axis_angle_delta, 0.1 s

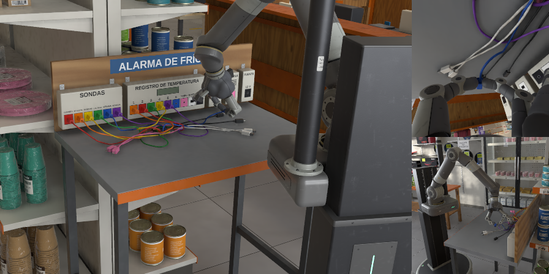R 618 178 67, 37 -32 -87, 85 50 18, 6, tips 0 -17 157, 30 126 155, 0 13 160, -30 124 157. Camera -1175 636 687, 91 -20 -36, -20 -98 4

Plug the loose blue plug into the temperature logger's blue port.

position: 0.0 3.2 1.1; rotation: 0.14 -0.10 0.98 20.4; gripper: 0.0; thumb: 0.0 2.2 -1.4; index: 0.0 0.1 -0.1; middle: 0.0 -3.5 -2.7; ring: 0.0 0.2 -0.2
